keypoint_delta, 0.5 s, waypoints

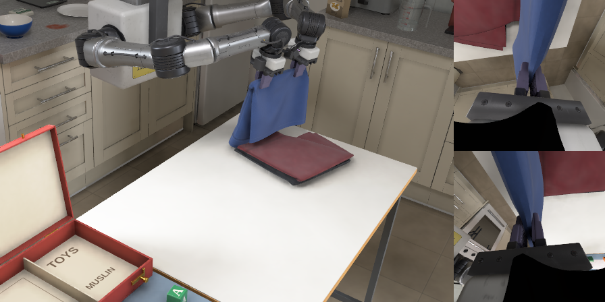R 172 720 1712, -11 99 11, 69 16 -71, 12. L 292 720 1829, -12 99 12, -68 -16 71, 8. Base. Camera 969, 4 50 87, 100 -8 0

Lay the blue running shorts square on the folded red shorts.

R591608404550510450544493456 L592609404550509450544495456 B500500500
